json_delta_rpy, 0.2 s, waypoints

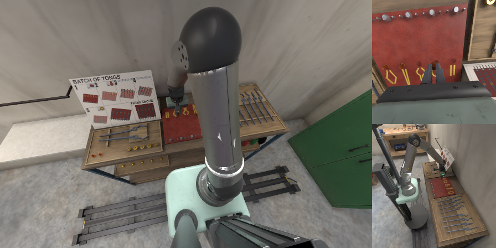R 450 98 92, 0 0 -100, 0 100 0, 9. Base. Camera 0 137 684, 52 -10 -85, -19 -98 0

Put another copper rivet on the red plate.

{"arm": {"position": {"x": 19.7, "y": -56.7, "z": -28.9}, "rotation": {"roll": -0.2, "pitch": -0.3, "yaw": 0.1}, "grip": 0.00}, "base": {"forward": 0.0, "left": -0.6, "turn_left": 0.0}}
